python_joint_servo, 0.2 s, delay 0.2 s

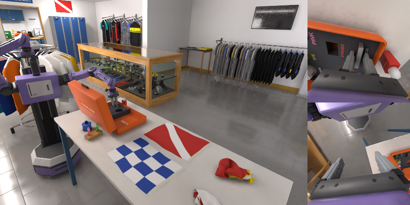R joints 157 18 84 79 90 151 -171, 291 -34 442, 0 0 -100, 0 100 0, 94. L joints 129 63 37 69 -45 -84 29, 564 547 58, 17 2 -99, -13 99 0, 28. Torso joints 635. Base. Camera 2011 -106 776, -72 56 -41, 61 79 2
right.servo_j([2.739, 0.320, 1.461, 1.379, 1.567, 2.637, -2.989])
right.gripper.move(0.094)
left.servo_j([2.260, 1.100, 0.646, 1.213, -0.777, -1.473, 0.500])
left.gripper.move(0.028)
torso.move(0.635)
base.move(0.000, 0.000, 0.000)

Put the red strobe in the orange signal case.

right.servo_j([2.741, 0.319, 1.459, 1.376, 1.566, 2.640, -2.993])
left.servo_j([2.368, 1.136, 0.667, 1.236, -0.783, -1.588, 0.567])
left.gripper.move(0.033)
